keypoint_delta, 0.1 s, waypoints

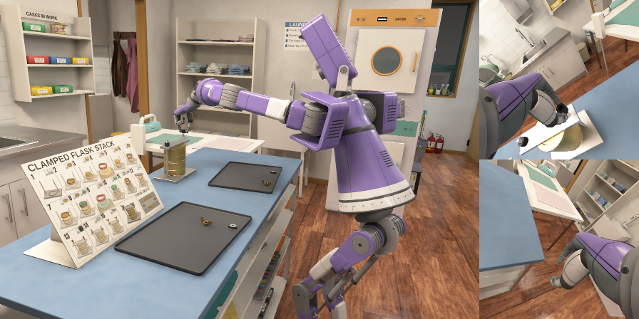R 442 431 1854, 0 100 0, -48 0 88, 18, tips 14 23 124, 15 70 125, 7 43 74, -10 40 66. L -256 324 1595, -1 100 0, 94 1 -34, 9, tips 16 -30 124, 16 -63 126, 6 -45 64, -10 -43 57. Base. Camera 536, 1 28 96, 100 -4 0

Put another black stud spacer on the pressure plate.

R501500501495501503500501495t500501500i501500500m500500500r500500500 L497508498493500503509500497t500495499i501505499m500500502r500500501 B500500500
